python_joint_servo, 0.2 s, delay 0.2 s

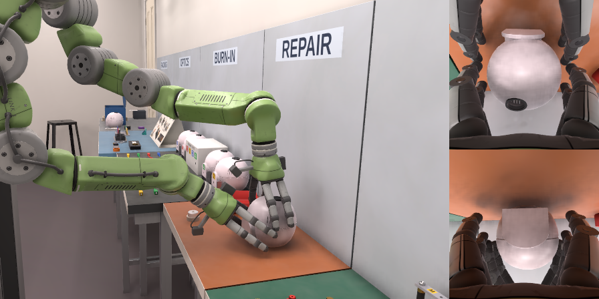R joints -15 -32 27 87 148 36 109, 513 -134 40, 82 1 -57, -2 100 0, 126, tips 18 -74 147, 18 74 147, -18 74 147, -18 -74 147. L joints -37 27 34 28 145 99 98, 551 -128 75, 14 0 -99, -2 100 0, 126, tips 18 74 147, 18 -74 147, -18 -74 147, -18 74 147. Torso joints 786. Base. Camera 191 -974 402, 27 94 -19, 96 -27 2
right.servo_j([-0.264, -0.551, 0.477, 1.524, 2.578, 0.626, 1.904])
right.gripper.move(0.126)
right.move_thumb(0.018, -0.074, 0.147)
right.move_index(0.018, 0.074, 0.147)
right.move_middle(-0.018, 0.074, 0.147)
right.move_ring(-0.018, -0.074, 0.147)
left.servo_j([-0.641, 0.464, 0.587, 0.493, 2.532, 1.720, 1.712])
left.gripper.move(0.126)
left.move_thumb(0.018, 0.074, 0.147)
left.move_index(0.018, -0.074, 0.147)
left.move_middle(-0.018, -0.074, 0.147)
left.move_ring(-0.018, 0.074, 0.147)
torso.move(0.786)
base.move(0.000, 0.000, 0.000)

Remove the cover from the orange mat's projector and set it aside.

right.gripper.move(0.122)
right.move_thumb(0.018, -0.069, 0.147)
right.move_index(0.018, 0.069, 0.147)
right.move_middle(-0.018, 0.069, 0.147)
right.move_ring(-0.018, -0.069, 0.147)
left.servo_j([-0.641, 0.461, 0.589, 0.494, 2.531, 1.723, 1.710])
left.gripper.move(0.114)
left.move_thumb(0.018, 0.063, 0.147)
left.move_index(0.018, -0.063, 0.147)
left.move_middle(-0.018, -0.063, 0.147)
left.move_ring(-0.018, 0.063, 0.147)
